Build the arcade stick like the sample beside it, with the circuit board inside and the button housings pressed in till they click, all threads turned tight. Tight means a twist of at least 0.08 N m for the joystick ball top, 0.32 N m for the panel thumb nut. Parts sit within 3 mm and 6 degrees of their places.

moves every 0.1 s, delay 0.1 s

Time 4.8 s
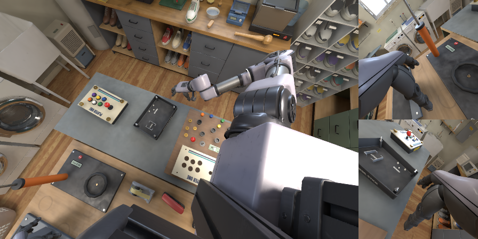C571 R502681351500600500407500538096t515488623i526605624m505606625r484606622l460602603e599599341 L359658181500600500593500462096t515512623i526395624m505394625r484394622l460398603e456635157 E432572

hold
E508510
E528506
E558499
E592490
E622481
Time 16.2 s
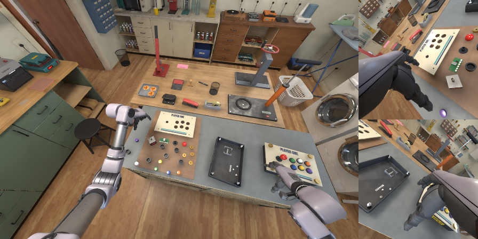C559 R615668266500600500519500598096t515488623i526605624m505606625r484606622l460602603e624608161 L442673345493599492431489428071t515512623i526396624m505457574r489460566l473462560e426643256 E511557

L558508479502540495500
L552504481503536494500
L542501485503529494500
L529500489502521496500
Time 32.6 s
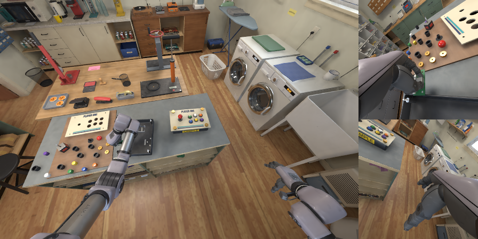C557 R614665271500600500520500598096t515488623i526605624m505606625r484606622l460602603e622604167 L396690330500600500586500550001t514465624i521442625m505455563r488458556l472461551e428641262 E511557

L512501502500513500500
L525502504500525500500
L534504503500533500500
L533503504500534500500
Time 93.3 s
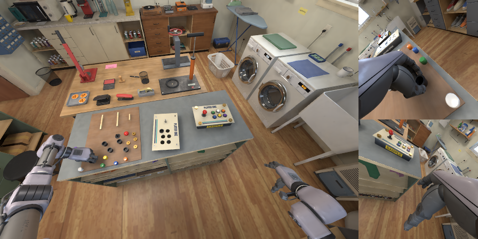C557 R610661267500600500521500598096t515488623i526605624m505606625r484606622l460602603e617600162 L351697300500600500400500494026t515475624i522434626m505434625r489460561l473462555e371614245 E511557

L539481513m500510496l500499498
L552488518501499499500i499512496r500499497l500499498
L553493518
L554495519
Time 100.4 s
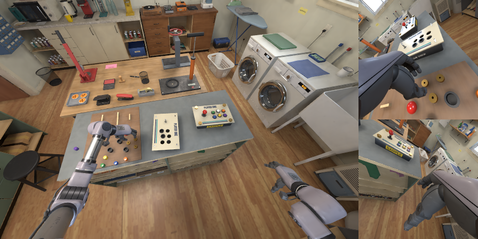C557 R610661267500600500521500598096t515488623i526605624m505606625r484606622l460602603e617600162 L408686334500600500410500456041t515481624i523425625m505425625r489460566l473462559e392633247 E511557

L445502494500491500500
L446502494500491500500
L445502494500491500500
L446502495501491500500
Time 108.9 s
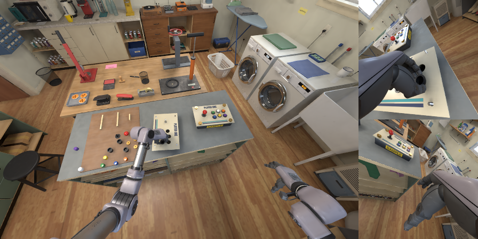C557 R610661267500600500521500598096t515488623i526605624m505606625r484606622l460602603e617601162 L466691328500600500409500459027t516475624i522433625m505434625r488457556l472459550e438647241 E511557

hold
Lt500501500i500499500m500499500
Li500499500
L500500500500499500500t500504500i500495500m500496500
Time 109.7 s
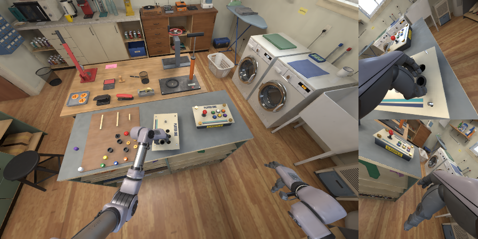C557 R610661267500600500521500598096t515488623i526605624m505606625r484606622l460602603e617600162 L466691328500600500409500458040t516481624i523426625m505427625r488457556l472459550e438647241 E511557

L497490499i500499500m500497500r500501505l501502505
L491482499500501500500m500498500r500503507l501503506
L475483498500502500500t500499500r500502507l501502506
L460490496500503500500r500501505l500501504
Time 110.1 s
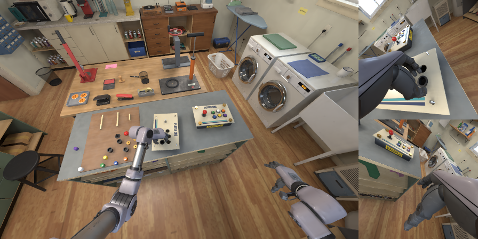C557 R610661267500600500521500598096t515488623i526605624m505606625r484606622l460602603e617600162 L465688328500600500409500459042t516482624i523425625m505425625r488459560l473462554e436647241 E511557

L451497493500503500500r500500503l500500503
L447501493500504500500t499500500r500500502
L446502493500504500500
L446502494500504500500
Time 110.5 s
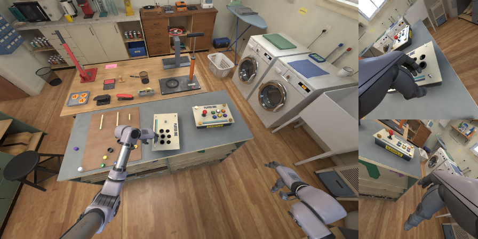C557 R610661267500600500521500598096t515488623i526605624m505606625r484606622l460602603e617600162 L446685326500600500407500463041t516481624i523425625m505425625r489460565l473463559e417645240 E511557

L446503493500504500500
L447503494500503500500
L447502493500503500500
L447502493499503500500
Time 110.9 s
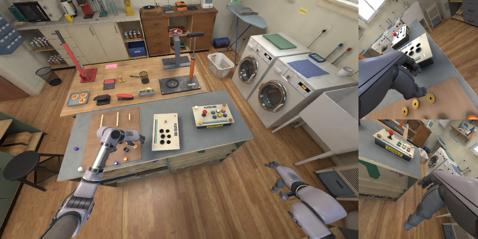C557 R610661267500600500521500598096t515488623i526605624m505606625r484606622l460602603e617600162 L423686324500600501405500468041t515481624i523425625m505425625r489460566l473463559e395638238 E511557

L447502494499504500500
L448502494500504500500
L446502494500504500500
L448502493500503500500
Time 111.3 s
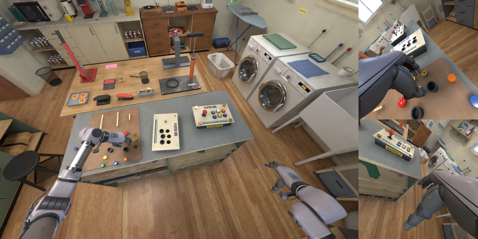C557 R610661267500600500521500598096t515488623i526605624m505606625r484606622l460602603e617600162 L401687321500600500404500473041t515481624i523425625m505425625r489460566l473463559e379627238 E511557

L450502494500503500500
L454503494500503500500
L466507496500503500500
L477510497
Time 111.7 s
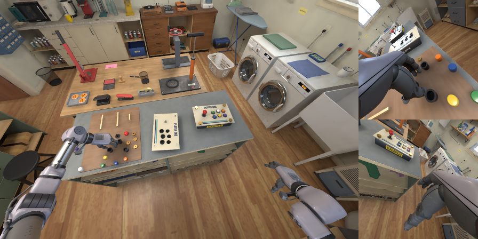C557 R610661267500600500521500598096t515488623i526605624m505606625r484606622l460602603e617600162 L380688319500600500402500478041t515481624i523425625m505425625r489460566l473463559e373619241 E511557

L490507498
hold
hold
hold
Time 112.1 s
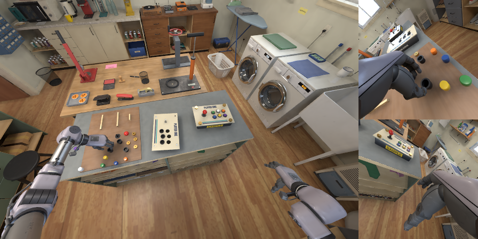C557 R610661267500600500521500598096t515488623i526605624m505606625r484606622l460602603e617600162 L374691318500600500402500479041t515481624i523425625m505425625r489460566l473463559e374619243 E511557

L500509501
L501517501
L502518501
L500515500
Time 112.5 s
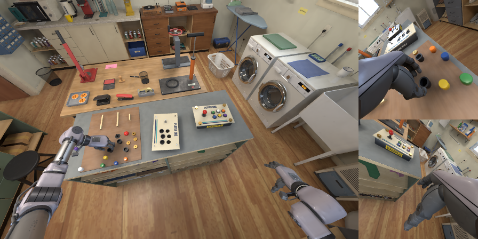C557 R610661267500600500521500598096t515488623i526605624m505606625r484606622l460602603e617601162 L374696318500600500402500479041t515481624i523425625m505425625r489460566l473463559e377621246 E511557

L499511500
L500507500
hold
hold
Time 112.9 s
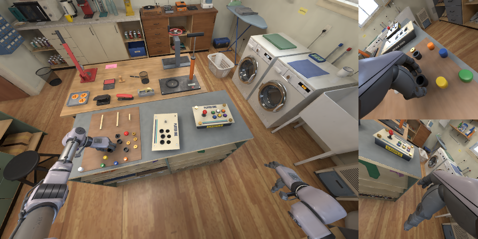C557 R610661267500600500521500598096t515488623i526605624m505606625r484606622l460602603e617601162 L374699318500600500402500479041t515481624i523425625m505425625r489460566l473463559e379622248 E511557

L500500500
hold
Lt500498500i500502500m500502500
Lt500495500i500505500m500505500
L500500500500499500500i499505500m500505500
Lt500495500i499505500m500505500
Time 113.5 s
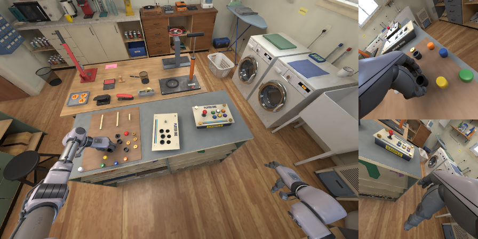C557 R610661267500600500521500598096t515488623i526605624m505606625r484606622l460602603e617600162 L374699318500600500402500479035t515478624i523428625m505428625r489460566l473463559e379622248 E511557

L500500500500498500500t500496500i499505500m500505500
Lt500496500i499506500m500505500
L500500500500498500500t500499500i500502500m500501500
Lt501491498i500504499m500503499r500500499
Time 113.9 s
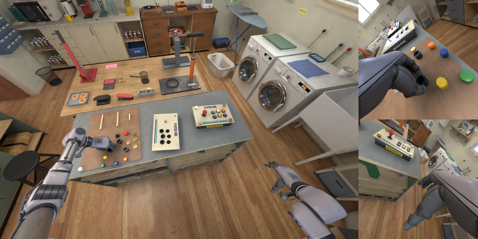C557 R610661267500600500521500598096t515488623i526605624m505606625r484606622l460602603e617600162 L374699318500600500403500477029t515477625i522432626m505433626r489460566l473463559e379622247 E511557

L499501499500499500500t502482495i499507497m500506497r500500497l500500498
L500500500500499500500t502477493i499511497m500510496
L500500500500498500500r500500497l500500497
Lt502479494i499513497m500510496r500500497
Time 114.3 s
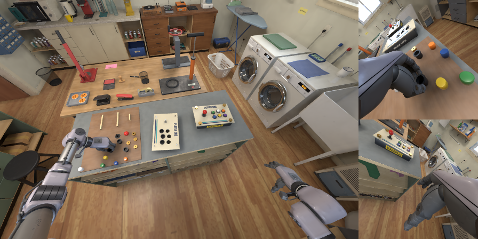C557 R610661267500600500521500598096t515488623i526605624m505606625r484606622l460602603e617600162 L374699318500600500403500475026t515474624i522432625m505433625r489460563l473462557e378622246 E511557

L500498500500498500500l500500498
L502489501r500500497l500500498
L507479502
L522477507500498500500r500499497l500499498
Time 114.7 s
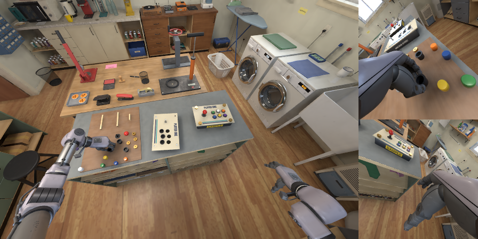C557 R610661267500600500521500598096t515488623i526605624m505606625r484606622l460602603e617600162 L375696318500600500404500473026t515474624i522432626m505434625r489460560l473462555e377622244 E511557

L538482513500496500500
L549488516500495500500r500499498l500499498
L552491517500495500500
L551493517500495499500r500499499l500499498
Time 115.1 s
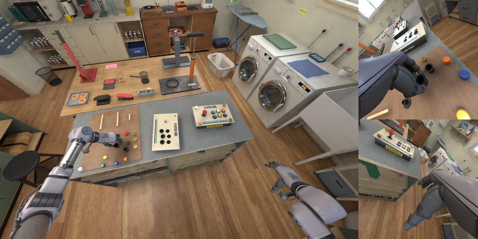C557 R610661267500600500521500598096t515488623i526605624m505606625r484606622l460602603e617601162 L394689324499600500406499467026t515474624i522432626m505434625r488459557l473461552e379626241 E511557

L552494518501495499500
L553494518501495500500
L553494518500495500500
L553493518500494500500
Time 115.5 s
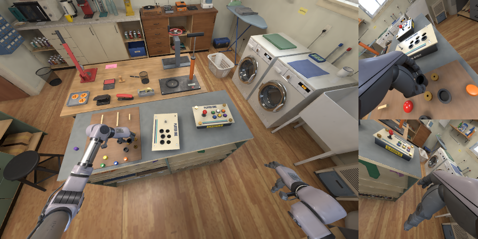C557 R610661267500600500521500598096t515488623i526605624m505606625r484606622l460602603e617601162 L413686331500600500408500461026t515474624i522432626m505434625r488458556l472461551e389633243 E511557

L551493518500494500500
L553493518500495500500
L553494518500495500500
L553494517500495500500
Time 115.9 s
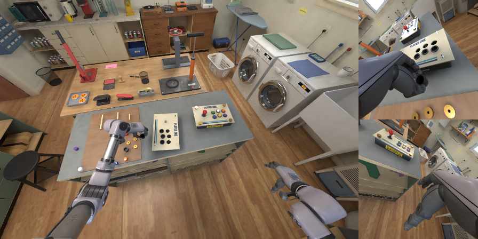C557 R610661267500600500521500598096t515488623i526605624m505606625r484606622l460602603e617601162 L438683339500600500412500452026t515474624i522432626m505434625r488458556l472461551e414640250 E511557

L552494517500495500500
L552493518501495500500
L551494517501495500500
L550496516500495500500
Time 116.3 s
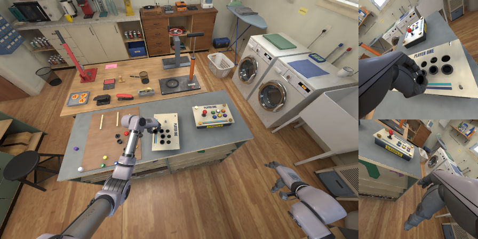C557 R610661267500600500521500598096t515488623i526605624m505606625r484606622l460602603e617601162 L457681345500600500415500447026t515474624i522432626m505434625r488458556l472461551e429641254 E511557

L544499515500495500500
L533505512
L519512506501498500500
L508510502
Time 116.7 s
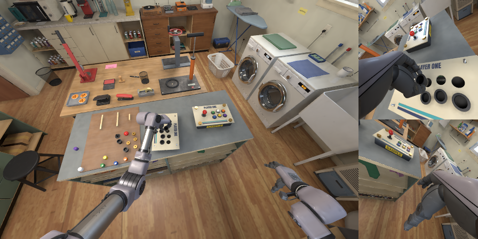C557 R610661267500600500521500598096t515488623i526605624m505606625r484606622l460602603e617601162 L473682350500600500418500442026t515474624i522432626m505434625r488458556l472461551e446637259 E511557

hold
L500500501
hold
hold
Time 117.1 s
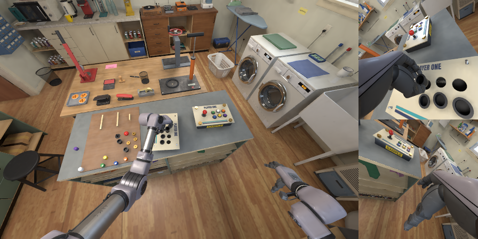C557 R610661267500600500521500598096t515488623i526605624m505606625r484606622l460602603e617601162 L475684351500600500419500441026t515474624i522432626m505434625r488458556l472461551e448637259 E511557

L499502500
L499505500
L499506500
L499506500
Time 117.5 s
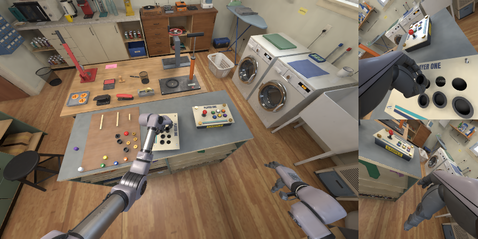C557 R610661267500600500521500598096t515488623i526605624m505606625r484606622l460602603e617600162 L475685351500600500419500441026t515474624i522432626m505434625r488458556l472461551e447637259 E511557

L499506501
L500506500
L500504500
L500503500
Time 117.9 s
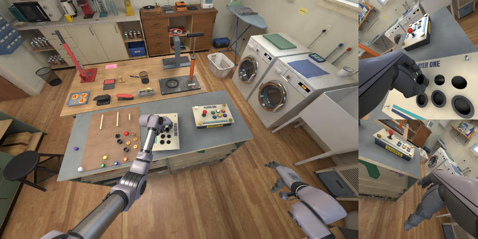C557 R610661267500600500521500598096t515488623i526605624m505606625r484606622l460602603e617600162 L474688351500600500419500442026t515474624i522432626m505434625r488458556l472461551e447637259 E511557

L500503500
L500503500
L501503500
L500503500
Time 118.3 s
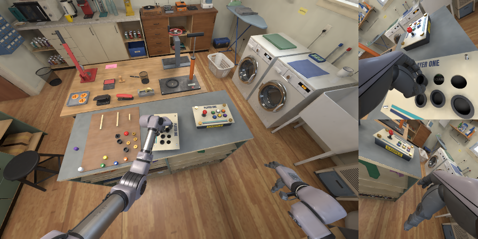C557 R610661267500600500521500598096t515488623i526605624m505606625r484606622l460602603e617600162 L474689351500600500419500441026t515474624i522432626m505434625r488458556l472461551e447637259 E511557

L500504500
L500505500
L500505500
L500504500
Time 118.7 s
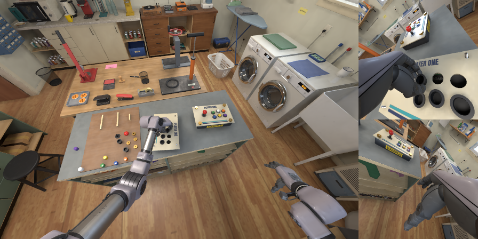C557 R610661267500600500521500598096t515488623i526605624m505606625r484606622l460602603e617600162 L474691351500600500419500441026t515474624i522432626m505434625r488458556l472461551e447637259 E511557

hold
L500501500t503479494i499513496m500509497r500499499l500499500
hold
hold
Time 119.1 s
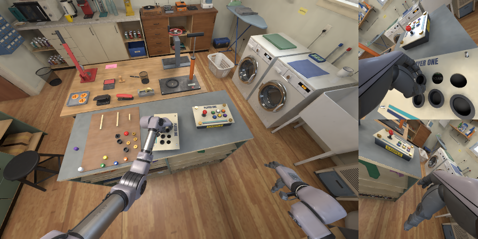C557 R610661267500600500521500598096t515488623i526605624m505606625r484606622l460602603e617600162 L474691351500600500419500442026t515474624i522432626m505434625r488457556l472460551e447637259 E511557

Lt502486497i499508498m500506499
L500501500499499500500t500497500i500502500m500501500
Lt500501500i500499500m500500499
L500501500500500500500m500499499
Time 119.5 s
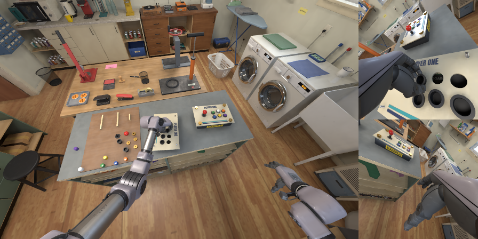C557 R610661267500600500521500598096t515488623i526605624m505606625r484606622l460602603e617601162 L474691351500600500419500441028t515475625i522432626m505433626r488457556l472460551e447637259 E511557

L500501499t500500499i500499500
Lt500501500i500499500m500499500
L500501499500499500500t500503500i500496500m500496500
Lt500504500i501495500m500495500r500502504l500502503
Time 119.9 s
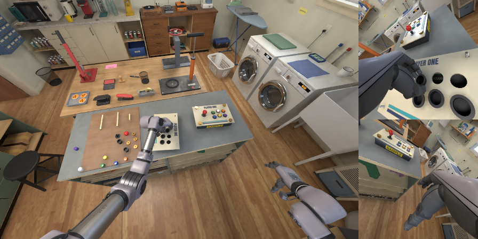C557 R610661267500600500521500598096t515488623i526605624m505606625r484606622l460602603e617601162 L474691351500600500420500441032t515477624i523430625m505431625r488457556l472460551e447637259 E511557

Lt500505500i501494500r500501505l501502505
Lr500501505l501502506
L499499500t501504500i500496499m500498500r500501506l500501505
L496490499t501504500
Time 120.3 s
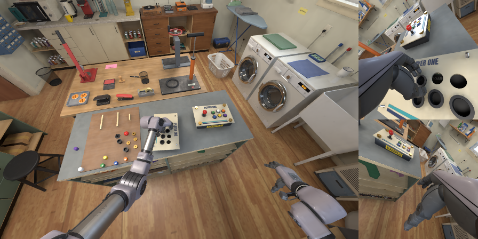C557 R610661267500600500521500598096t515488623i526605624m505606625r484606622l460602603e617601162 L474691351500600500420500440040t515481624i523425625m505427625r488458561l473462557e447637259 E511557

L489481498t500501500i500499500r500501504l500500502
L472483495t500499500i500501500
L456492491
L446498489i500502500
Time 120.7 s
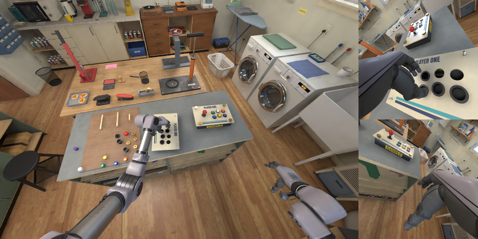C557 R610661267500600500521500598096t515488623i526605624m505606625r484606622l460602603e617600162 L463685349500600500420500440043t515482624i523424625m505425625r489460565l473462559e439640256 E511557

L444501489500501500500t500499500
L444502488
L444503488
L444502489
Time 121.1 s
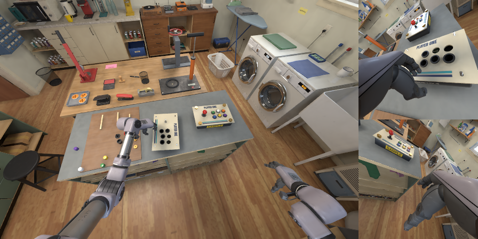C557 R610661267500600500521500598096t515488623i526605624m505606625r484606622l460602603e617600162 L443686345500600500419500441041t515481624i523425625m505425625r489460565l473462559e424641253 E511557

L443502489
L443502488
L443503488
L443503488
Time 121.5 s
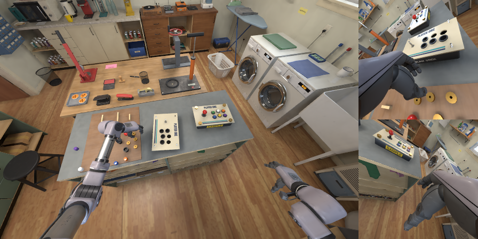C557 R610661267500600500521500598096t515488623i526605624m505606625r484606622l460602603e617600162 L419687340500600500419500441041t515481624i523425625m505425625r489460565l473462559e403638248 E511557

L445503489
L446503489
L450503490500501500500
L462506492
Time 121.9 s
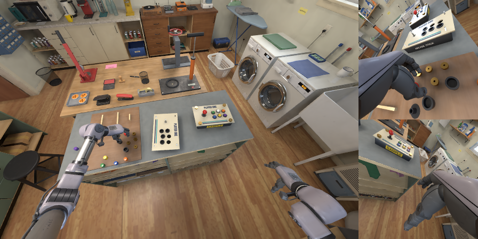C557 R610661267500600500521500598096t515488623i526605624m505606625r484606622l460602603e617600162 L396688336500600500419500441041t515481624i523425625m505425625r489460565l473462559e386630245 E511557

L475509495
L488507498
hold
L500500500
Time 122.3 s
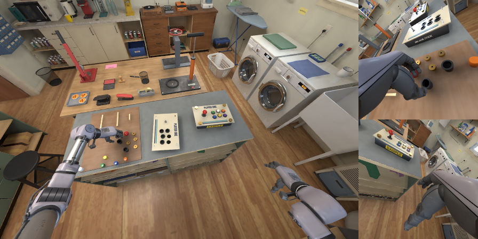C557 R610661267500600500521500598096t515488623i526605624m505606625r484606622l460602603e617600162 L386690334500600500419500442041t515481624i523425625m505425625r489460565l473462559e381625245 E511557

hold
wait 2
L501509500
L501517500
L501518500
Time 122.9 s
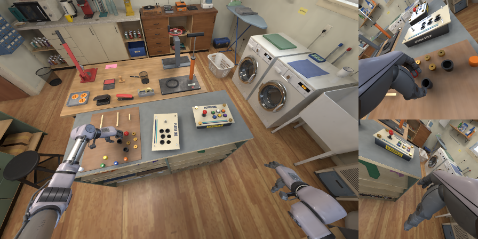C557 R610661267500600500521500598096t515488623i526605624m505606625r484606622l460602603e617600162 L386692334500600500419500442041t515481624i523425625m505425625r489460565l473462559e382626245 E511557

L500515500
L499511500
L500508500
hold
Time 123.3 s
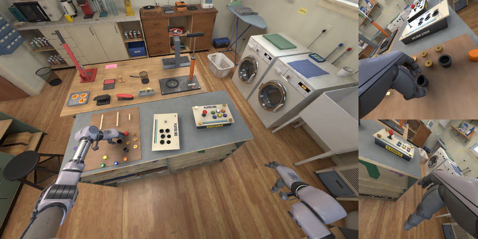C557 R610661267500600500521500598096t515488623i526605624m505606625r484606622l460602603e617601162 L387699334500600500419500442041t515481624i523425625m505425625r489460565l473462559e386628248 E511557

hold
hold
L500500500500499501500t500497500i500502500m500503500
Lt500496500i500504500m500504500
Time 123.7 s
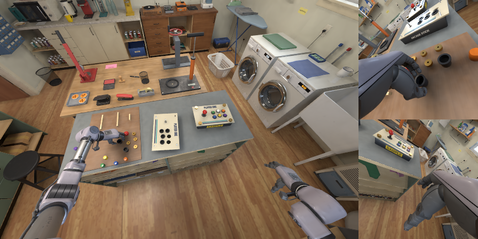C557 R610661267500600500521500598096t515488623i526605624m505606625r484606622l460602603e617601162 L387699334500600500419500442041t515481624i523425625m505425625r489460565l473462559e386628248 E511557

L500500499500498500500t500496500m500504500
Lt500496500i500504500m500504500
L500500500500498500500t500496500i500504500m500504500
Lm500504500
